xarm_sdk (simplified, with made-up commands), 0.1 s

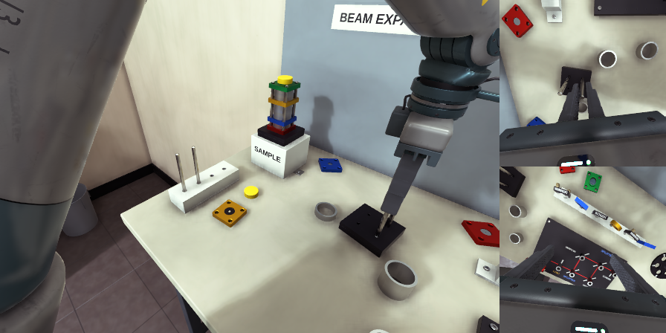R 365 -375 239, 0 0 -100, 0 -100 0, 128. L 511 -72 110, 0 0 -100, -98 22 0, 16. Base. Head 23 35. Camera 134 32 397, 76 32 -57, 39 -92 0
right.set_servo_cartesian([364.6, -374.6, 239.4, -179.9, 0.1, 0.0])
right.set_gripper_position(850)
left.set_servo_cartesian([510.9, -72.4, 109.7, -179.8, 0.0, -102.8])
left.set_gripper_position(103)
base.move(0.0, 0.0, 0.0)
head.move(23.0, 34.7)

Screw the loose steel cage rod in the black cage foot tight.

right.set_servo_cartesian([364.8, -374.4, 239.3, -180.0, 0.1, 0.0])
left.set_servo_cartesian([510.6, -73.0, 107.9, -179.9, 0.0, -119.3])
left.set_gripper_position(0)
base.move(0.1, -0.1, 0.0)
